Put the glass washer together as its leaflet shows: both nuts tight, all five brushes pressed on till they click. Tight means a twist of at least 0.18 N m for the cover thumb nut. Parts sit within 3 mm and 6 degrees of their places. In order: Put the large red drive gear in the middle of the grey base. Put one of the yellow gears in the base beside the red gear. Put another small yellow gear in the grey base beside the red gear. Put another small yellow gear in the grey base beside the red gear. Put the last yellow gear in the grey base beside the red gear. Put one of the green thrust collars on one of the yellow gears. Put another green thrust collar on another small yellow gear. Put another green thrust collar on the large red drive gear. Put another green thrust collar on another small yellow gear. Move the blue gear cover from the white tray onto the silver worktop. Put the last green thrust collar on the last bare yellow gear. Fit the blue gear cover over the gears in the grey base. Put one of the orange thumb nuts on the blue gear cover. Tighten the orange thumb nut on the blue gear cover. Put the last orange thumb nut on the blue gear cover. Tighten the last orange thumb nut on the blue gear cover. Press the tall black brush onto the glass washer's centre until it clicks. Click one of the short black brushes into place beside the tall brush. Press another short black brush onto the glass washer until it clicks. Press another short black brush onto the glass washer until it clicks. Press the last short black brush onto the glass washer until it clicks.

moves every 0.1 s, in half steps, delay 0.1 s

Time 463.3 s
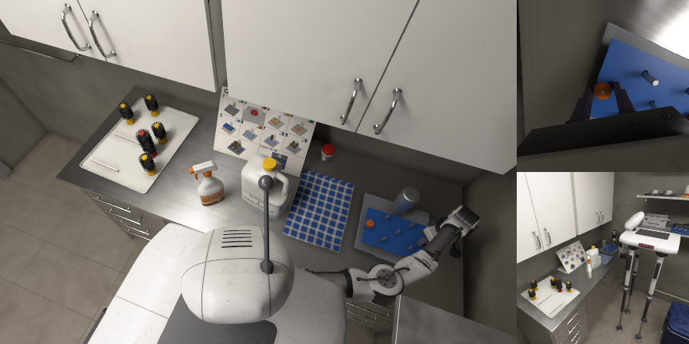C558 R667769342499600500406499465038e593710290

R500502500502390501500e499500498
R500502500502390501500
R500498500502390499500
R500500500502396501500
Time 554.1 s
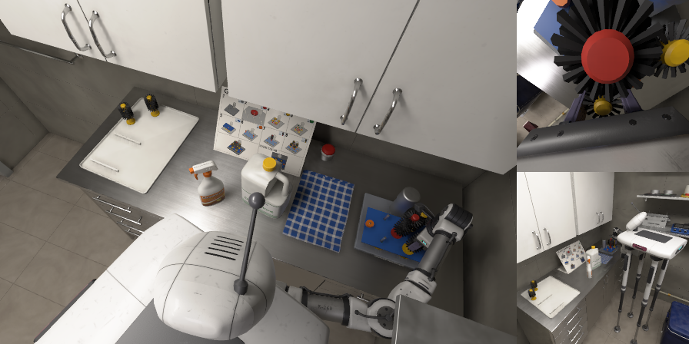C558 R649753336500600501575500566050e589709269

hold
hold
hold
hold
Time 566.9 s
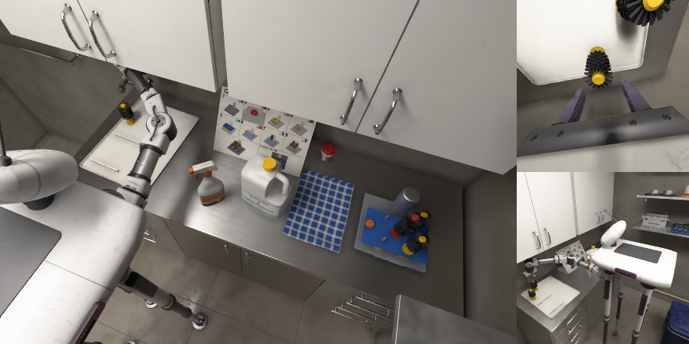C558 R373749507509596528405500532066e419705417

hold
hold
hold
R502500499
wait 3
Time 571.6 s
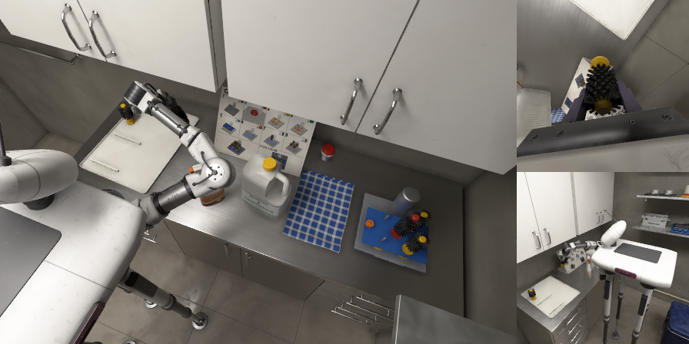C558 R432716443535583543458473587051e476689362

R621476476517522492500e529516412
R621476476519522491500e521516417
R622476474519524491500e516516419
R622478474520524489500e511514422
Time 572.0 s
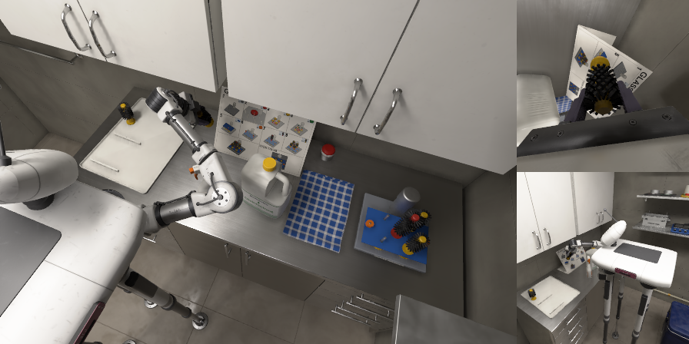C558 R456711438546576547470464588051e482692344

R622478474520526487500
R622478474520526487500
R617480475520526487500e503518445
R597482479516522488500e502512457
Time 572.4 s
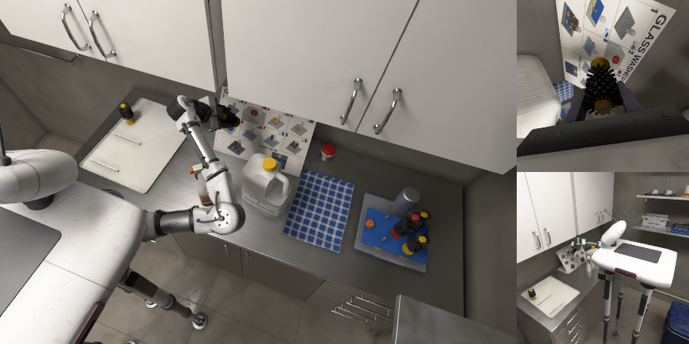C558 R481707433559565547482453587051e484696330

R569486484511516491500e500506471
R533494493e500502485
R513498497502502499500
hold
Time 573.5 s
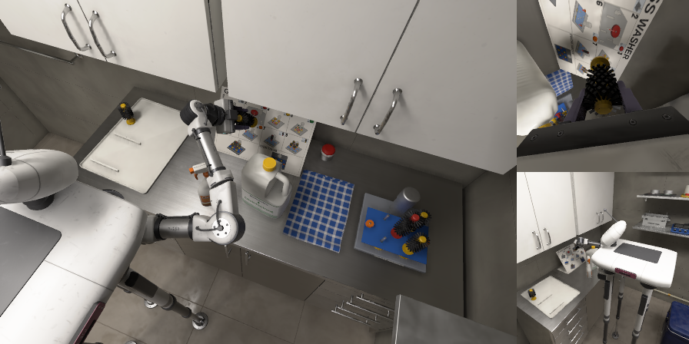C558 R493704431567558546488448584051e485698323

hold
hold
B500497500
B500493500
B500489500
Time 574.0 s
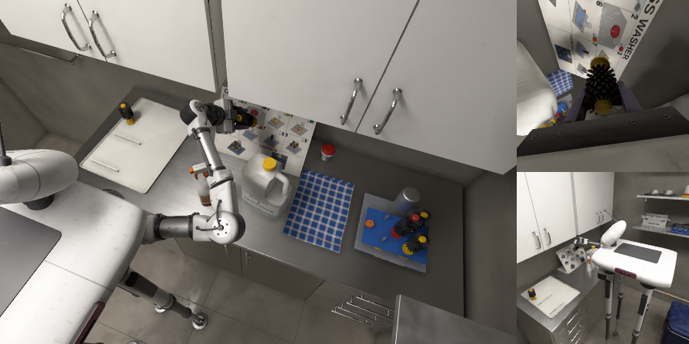C558 R493704431567558546488448584051e485698323

B500484500
B500479500
B500475500
B499471500
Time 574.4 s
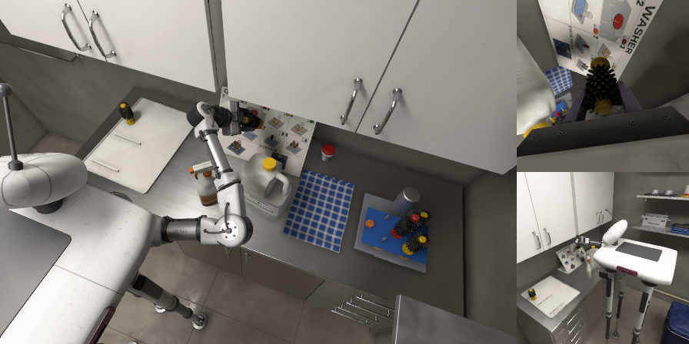C558 R500704428567558546488448584051e490698321

B499467500
B500464500
B500461500
B500459500
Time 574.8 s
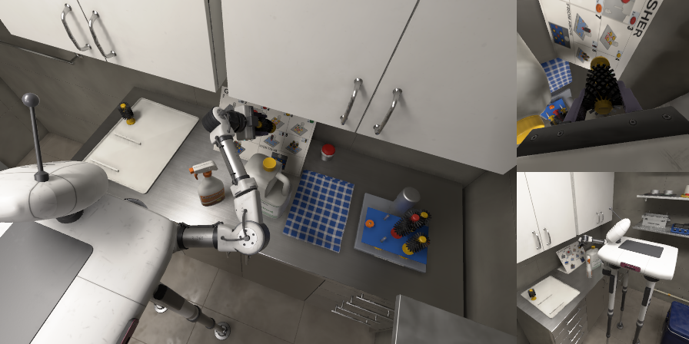C558 R513704424567558546488448584051e503698317

B499457500
B499455500
B499453500
B500453500
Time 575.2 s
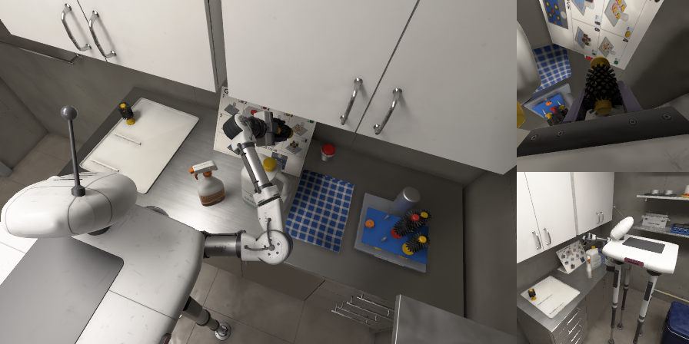C558 R529704418567558546488448584051e519698311

B500453500
B500454500
R498500499 B499454500
B499456500
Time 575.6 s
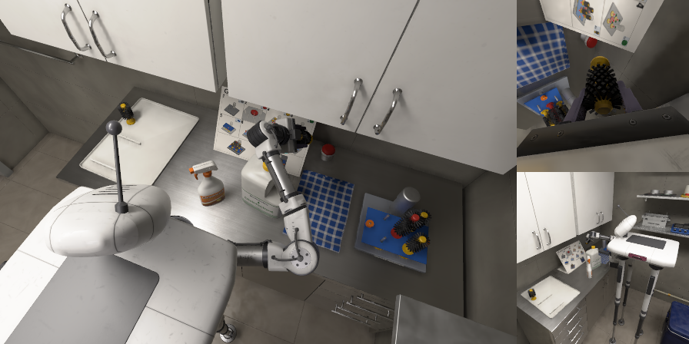C558 R547704411567558546488448584051e537698304

B499458500
B500460500
B500463500
B500466500
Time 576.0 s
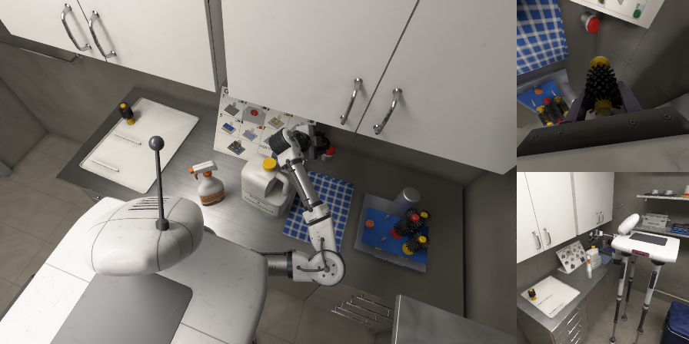C558 R563704405567558546488448584051e553698298

B500470500
B500473500
B500478500
B499482500
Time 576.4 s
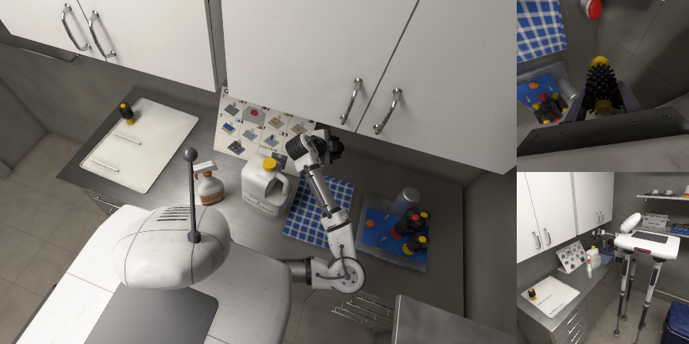C558 R575704401567558546488448584051e565698294

B500487500
B500492500
hold
hold
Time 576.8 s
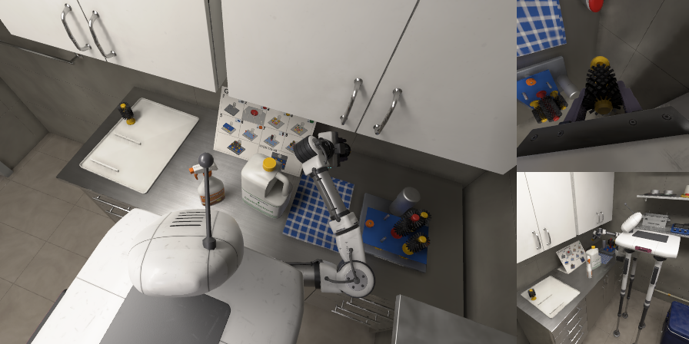C558 R579704400567558546488448584051e571698292

hold
hold
hold
R518518488496504505500
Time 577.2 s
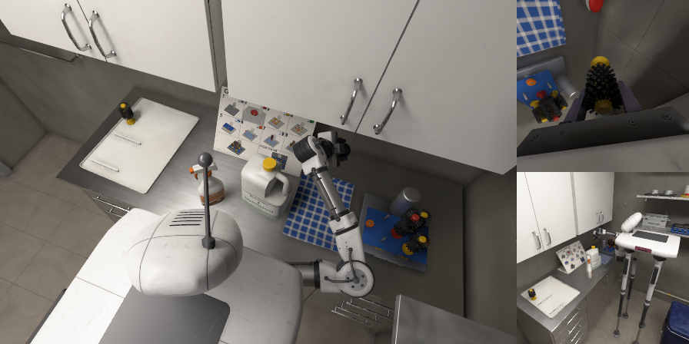C558 R579704400567558546488448584051e570698292

R538536477492510512500
R560556463489516518500e503524482
R571564455486520521500e502520480
R579570449483522524500e502522480
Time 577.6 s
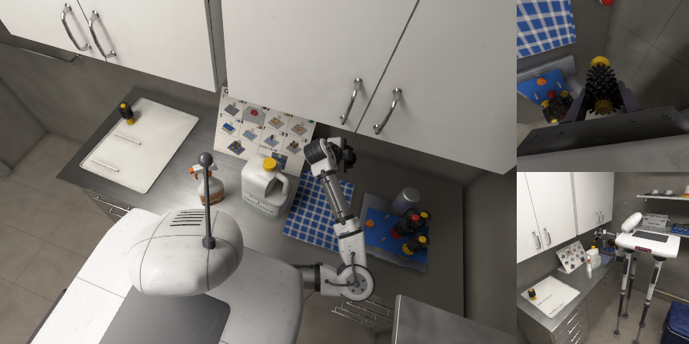C558 R587712395565567537499452588051e571701290

R580568450483522524500e502522486
R580566450483522524500e502520492
R581562448482522526500e502516499
R581556448482524526500e503516505
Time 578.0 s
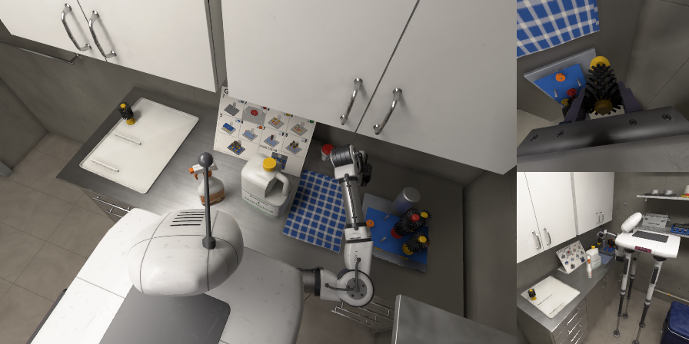C558 R604726385556581519520465591051e571706287

R579552447482524526500e503508513
R579546449483522524500
R579542447483522524500
R577538449483522524500
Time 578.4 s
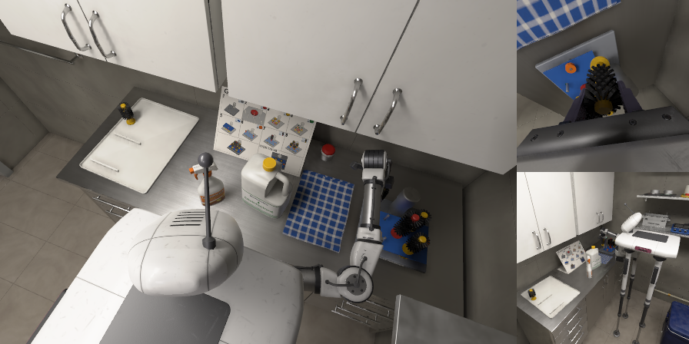C558 R621736374542591500540481590051e572708289

R574534452483522524500e501496542
R558524462486518519500
R541516474490512512500
R520508487495506505500
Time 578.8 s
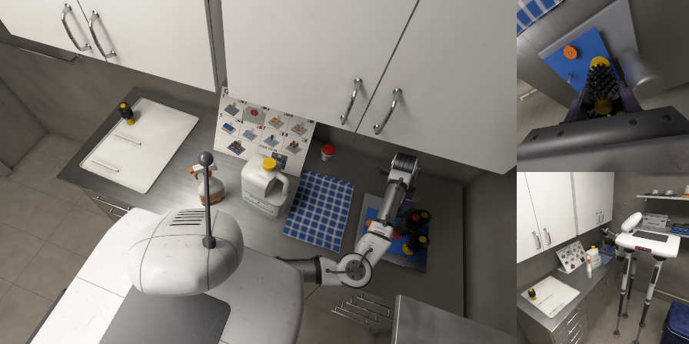C558 R634742365526595485554498584051e573708298

hold
R502498501
hold
hold
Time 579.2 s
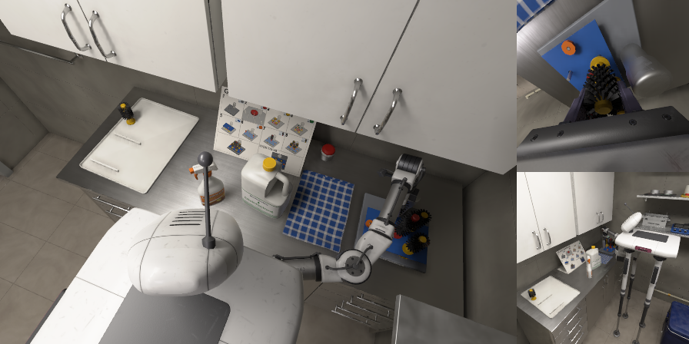C558 R636743364525595483555500583051e573708300

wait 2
R499502502
R501506502502500501500
R501512502
R501512502
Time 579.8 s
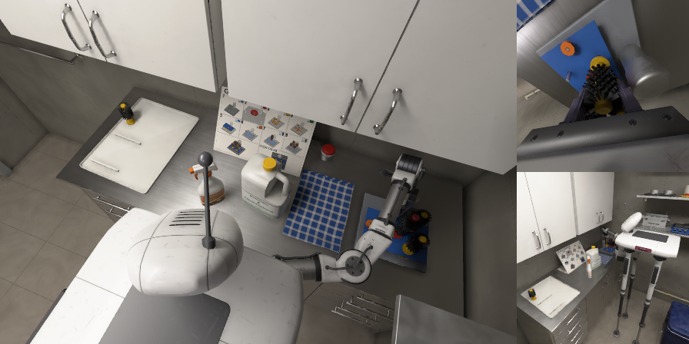C558 R636743365525596484555500583051e573708300

R499512502
R499512502
R502514501
R502512501
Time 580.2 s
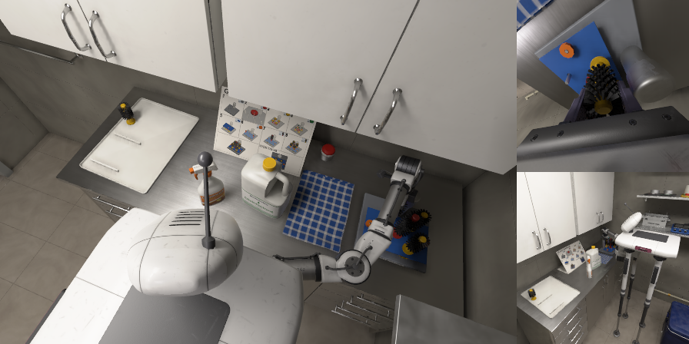C558 R636746365525596484555500583051e573710301

R502512501
R502512501
R502512501
R502512501
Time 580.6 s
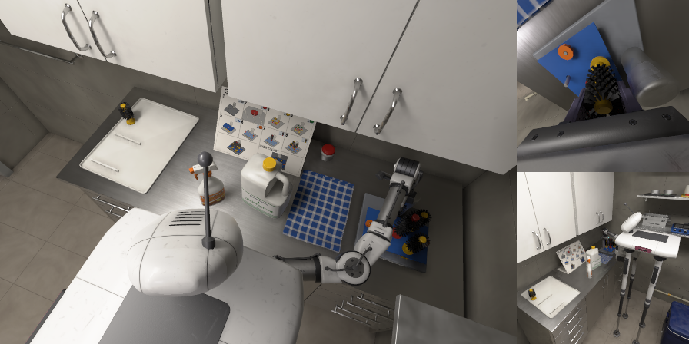C558 R636748365524596484555500583051e573711300

R500512500
R501512502
R501512502500500500500
R502512501
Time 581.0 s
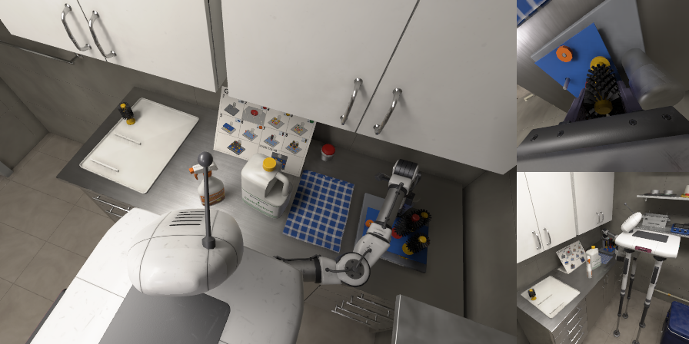C558 R636751365524596484555500583051e573712300

R502512501
R502514501
R502518501
R502522501
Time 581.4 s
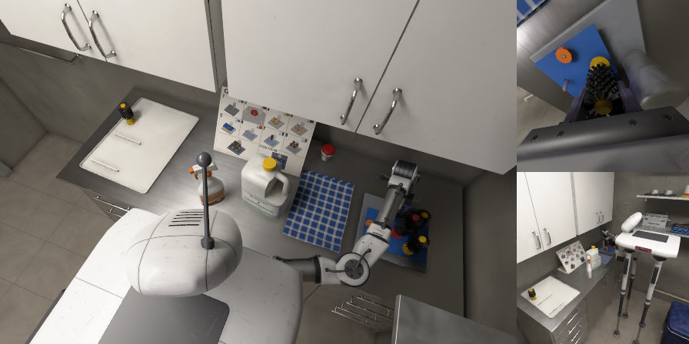C558 R636752365525596484555500583051e573713300

R502528501e500506494
R502532501
R504536501
R503504503500500500500
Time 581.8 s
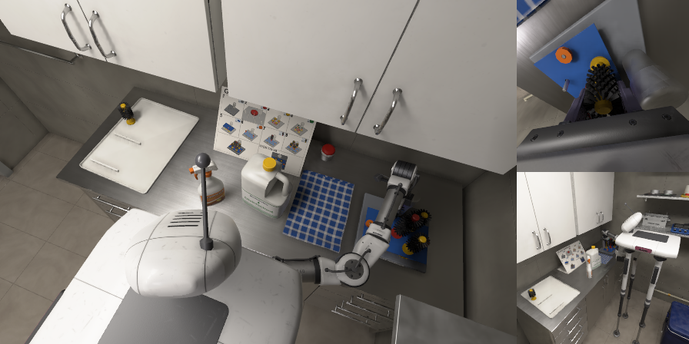C558 R636752365525595484555500583051e573713300

hold
hold
hold
hold
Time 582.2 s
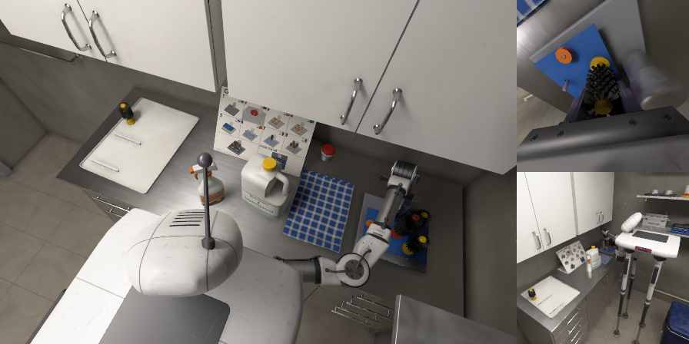C558 R636752365525595484555500583051e573713299

hold
R501502502
R501498502
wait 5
R500500500
hold
hold
hold
R500500500500500500511
R501498502
hold
hold
hold
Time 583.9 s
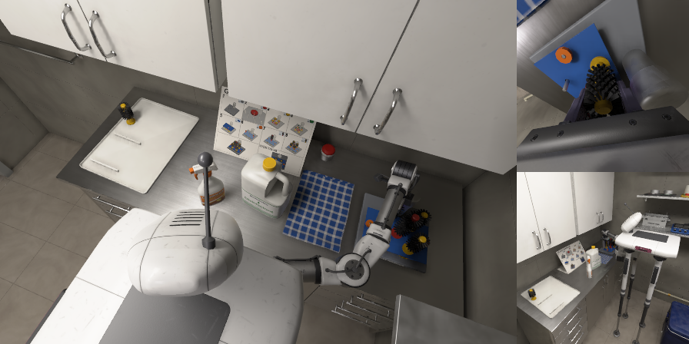C558 R636752365525595484555500583051e573713299

R500500500499500502500
R501500498
hold
hold
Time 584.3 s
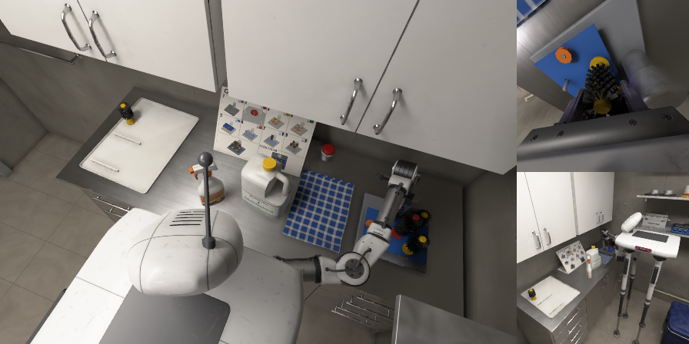C558 R636752365524596484555500583062e573713300

hold
R484480512
R469462522500500500504
R454448531502498499500e497456503
R446450529502496499500e492438492
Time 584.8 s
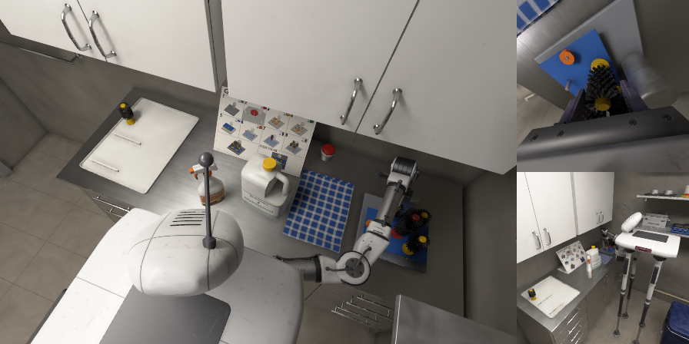C558 R634749366524596484555500583062e573711301

R433464517506488500500e492448462
R420488505510478503500e493482436
R410502494514470502500e495508420
R404504494516466502500e492518417
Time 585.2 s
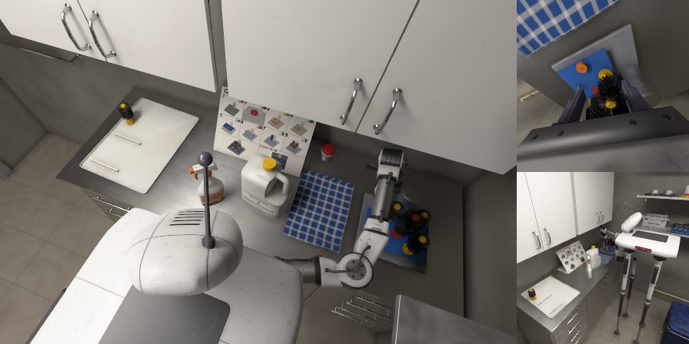C558 R620741371526596490548497588066e572702294

R401496497518464501500
R401486504518464501500
R405474513517466499500
R409462522517466499500e493502473
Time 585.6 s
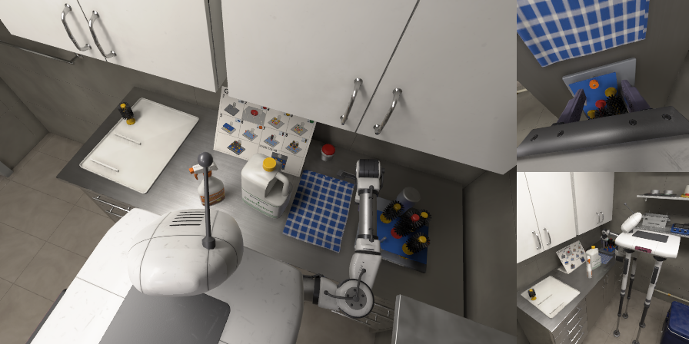C558 R600741370526596507526486596066e570706279

R410448531518464497500
R411436535518464497500
R414432540516466494500
R415430543516466494500e502484515
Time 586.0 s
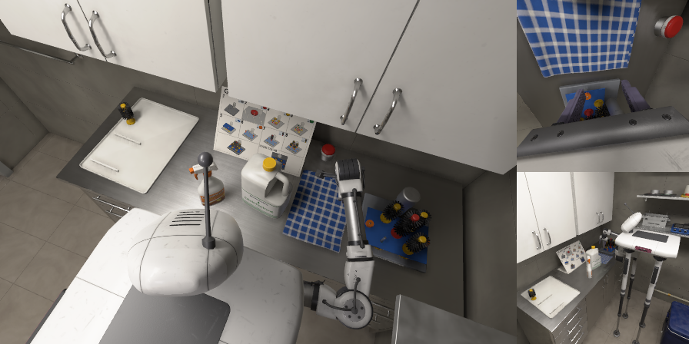C558 R582731375525594524502474597066e569706275

R413432542516466494500e502482521
R411434544518466495500e503486526
R409442549518466495500e507492535
R408450553516466494500e507488543
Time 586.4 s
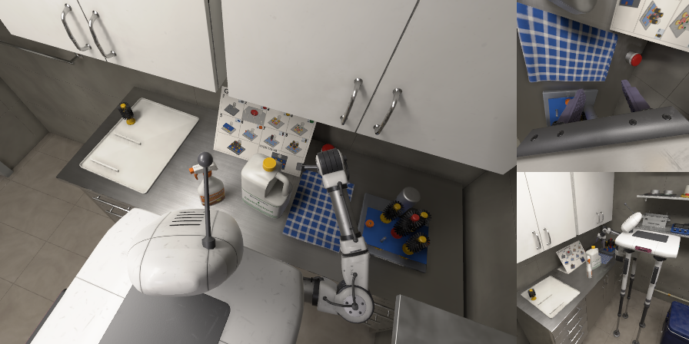C558 R564717384521589540478464591066e569703279

R405460558516468494500e506486552
R402468562516468496500e507492556
R403476564516470496500e506492562
R404482567516470494500e504496568
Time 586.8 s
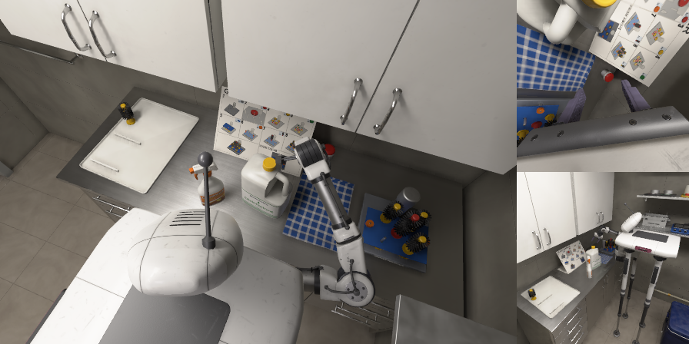C558 R547709393515584553459457580066e571700289

R404484567516470494500e501494569
R407484563516472496500e498492568
R424486549513478497500
R447492535509484496500
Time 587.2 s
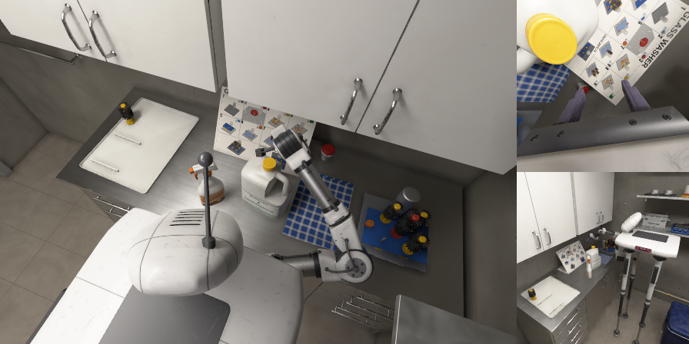C558 R525705408504576564440450563066e571698303

R472496517505490497500
R490498507
hold
hold
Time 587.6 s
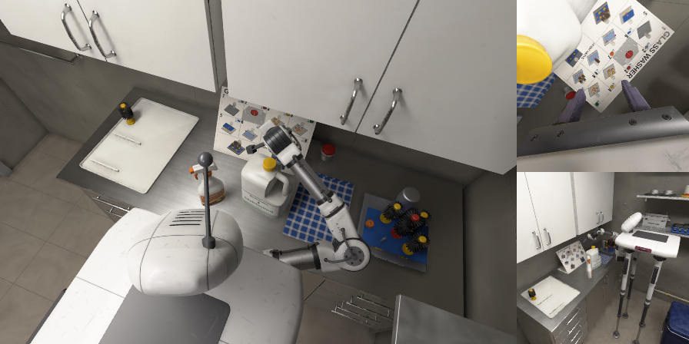C558 R518704412500574568435449556066e570698309

hold
B500501501
B500505503
B500510505
B501516508
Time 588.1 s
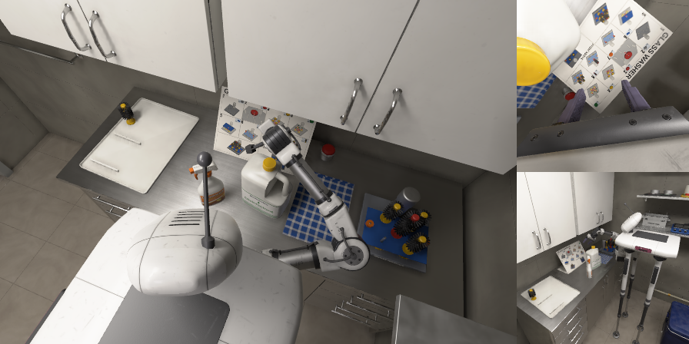C558 R517704413500574568435449556066e570698309

B501522511
B501527514
B501531517
B501535519
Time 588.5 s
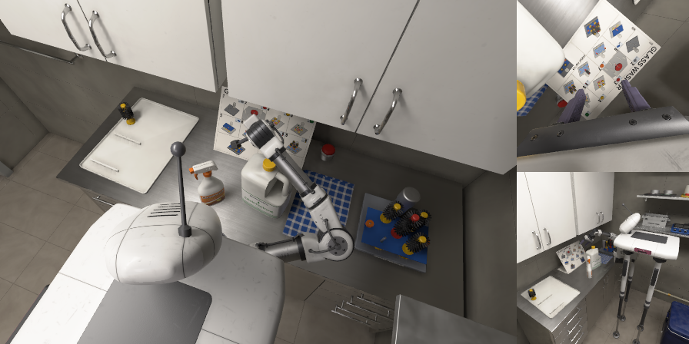C558 R502704418498574568433449553066e560698315

R500500500 B501539521
B501542522
B502544523
B502545524
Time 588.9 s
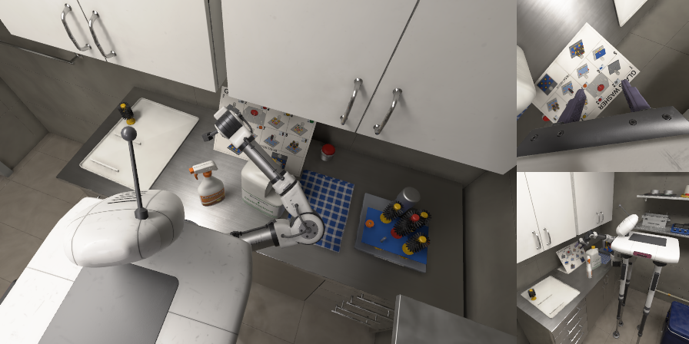C558 R476704426494574567430449549066e541698326

B501546524
B501546524
B501545524
B501543523
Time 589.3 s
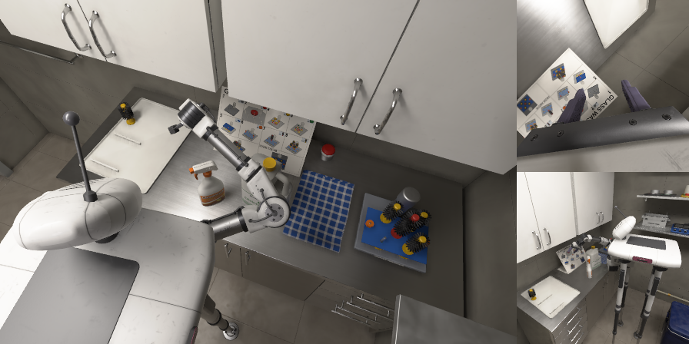C558 R450704432490574567427449545066e518698338

B501541522
B501538520
B501535519
B501531517
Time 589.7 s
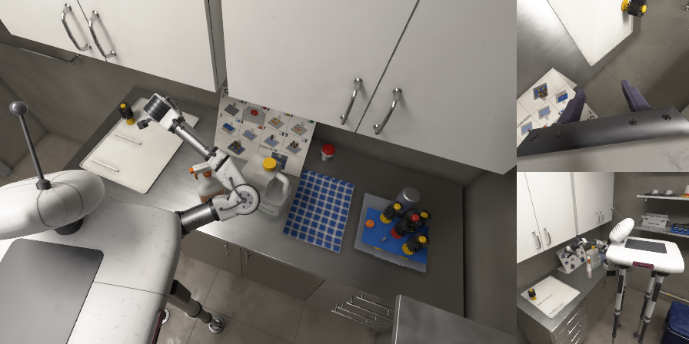C558 R419704437485574566424449540066e496698347

B501527514
B501521511
B501516508
B501510506
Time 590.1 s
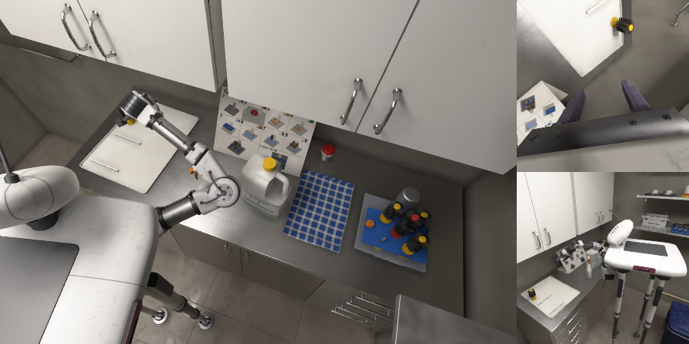C558 R402704439483574565422449537066e481698352

hold
hold
hold
hold
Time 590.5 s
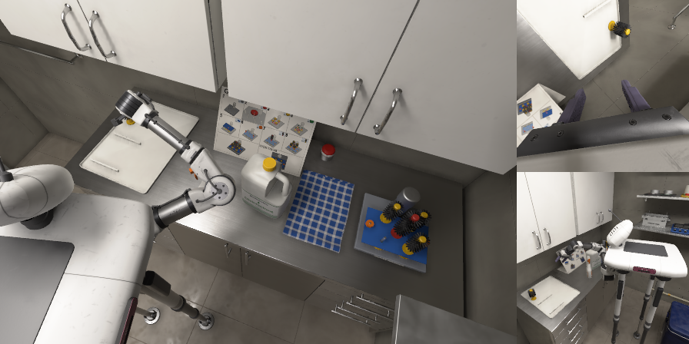C558 R400704439482574565422449537066e478698353

hold
R478510511497498495500
R455520521493496490500
R428530534488494482500
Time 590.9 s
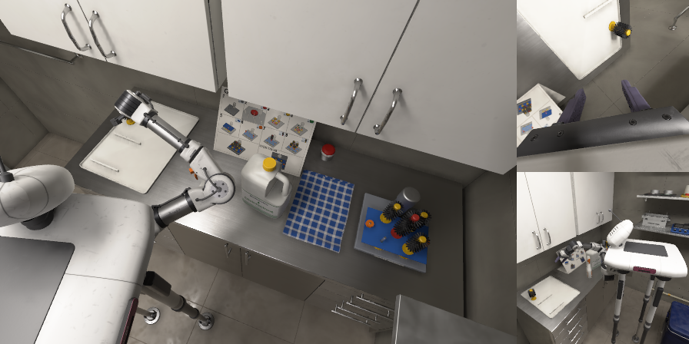C558 R397705440483575564421451536066e477697354

R414536540487494480500e433444585
R408542545488494478500e421448590
R410544547487492480500e414478600
R415548553485490479500e410508606
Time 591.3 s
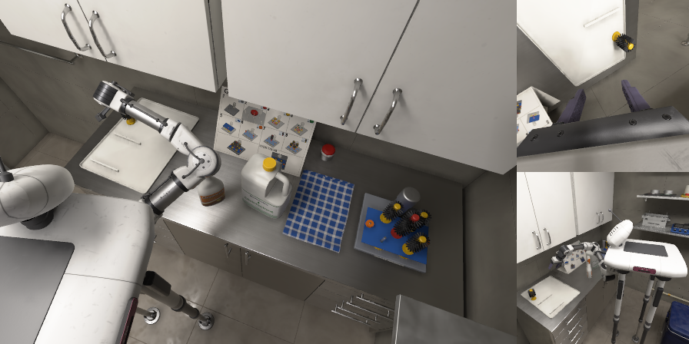C558 R382711447491581558414464537066e465688371

R419552558485488481500
R425556562486486482500
R432556566486484484500
R439560570485482486500
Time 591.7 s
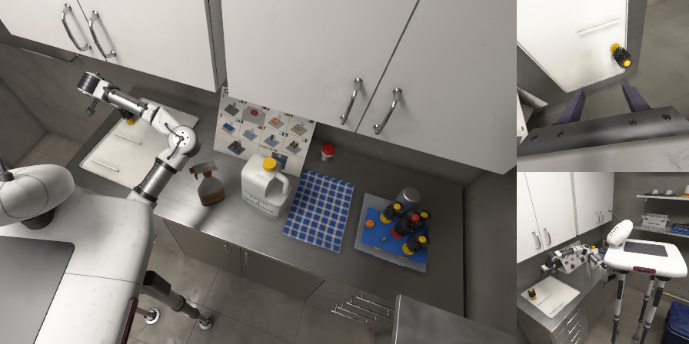C558 R364723460499588548407482532066e446689390

R445564576485482487500
R453566578487480488500e418530548
R461568580486480490500e420530540
R467568582488478492500
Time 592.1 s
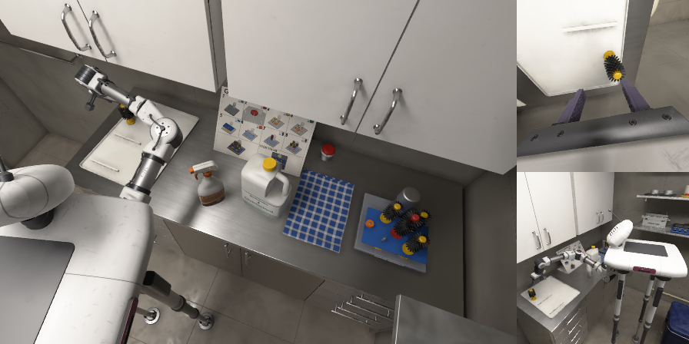C558 R353735475502592538402494520066e429695402

R470566579487480494500
R476554564489482495500
R483538545493488496500
R494520523
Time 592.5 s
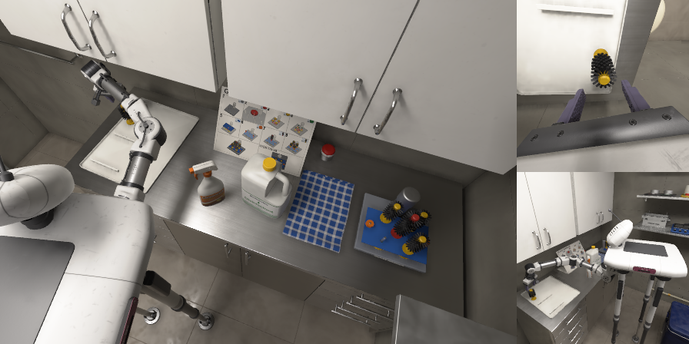C558 R347747489502596530400500508066e412702408

R499506510500498500500
hold
hold
hold
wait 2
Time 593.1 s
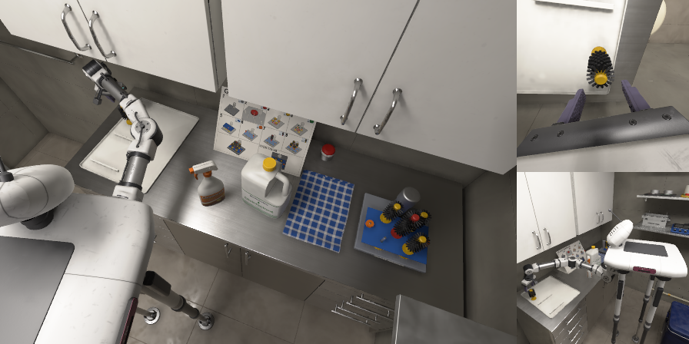C558 R347749491502596529400500506066e408704409

hold
R500518500
R501538498502500501500
R501556498
R502560501e507526504
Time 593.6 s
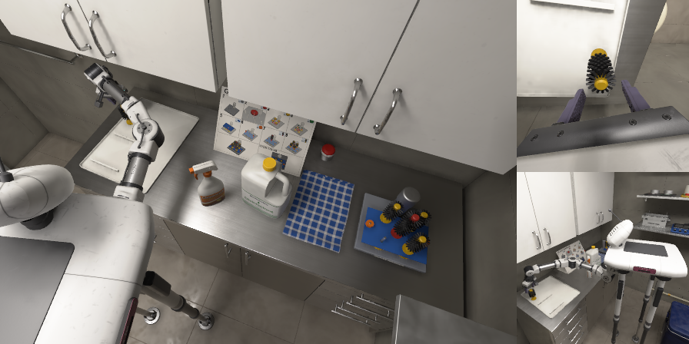C558 R347753491502595530400500506066e409706409

R500554500e503520503
R500540500e501514502
R500522500
hold
